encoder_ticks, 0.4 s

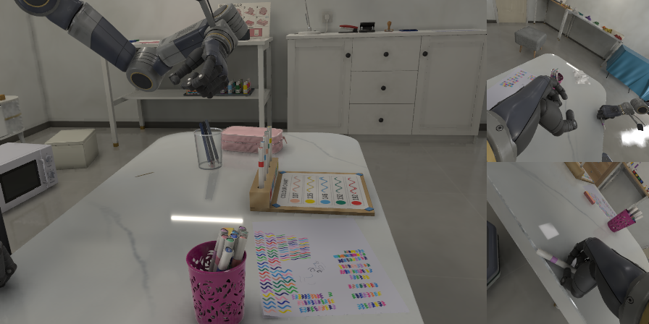R joints 88 47 -123 97 57 -37 -28, 378 -184 -4, 0 0 -100, 67 75 0, 0, tips 18 35 105, 20 56 108, 6 44 68, -10 40 60, -21 40 54. L joints 45 53 -47 72 96 -85 7, 529 152 287, -40 -74 -54, -90 43 8, 14, tips 17 -27 107, 17 -67 108, 7 -43 74, -10 -40 66, -22 -39 59. Torso joints 378. Base. Camera 1043 -444 404, -50 80 -33, 85 52 -3
3051,2587,645,3156,2702,1625,1734,0,18,35,105,20,56,108,6,44,68,-10,40,60,-21,40,54,2564,2649,1508,2862,3139,1081,2130,14,17,-27,107,17,-67,108,7,-43,74,-10,-40,66,-22,-39,59,378,0,0,2048

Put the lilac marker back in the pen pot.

3042,2594,658,3171,2703,1609,1743,0,19,42,102,20,49,103,6,44,64,-10,41,58,-21,40,52,2564,2648,1508,2862,3139,1081,2130,14,17,-26,107,17,-67,108,7,-44,73,-10,-40,66,-21,-40,59,378,0,0,2048
